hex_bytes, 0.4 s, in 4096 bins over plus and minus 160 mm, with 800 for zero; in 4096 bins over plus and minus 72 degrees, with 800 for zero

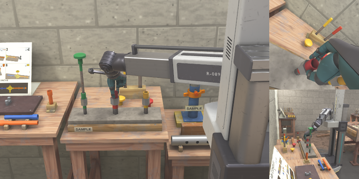R -104 646 1325, 1 100 0, 18 -1 98, 29, tips 14 24 122, 25 68 124, 6 70 122, -8 30 71, -17 30 61. Base. Camera 1566, -1 43 90, 100 2 0

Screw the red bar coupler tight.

7FF7F68108087F82E59DE8028177FF7F38128018007F480C7F38168467F5822868800800800
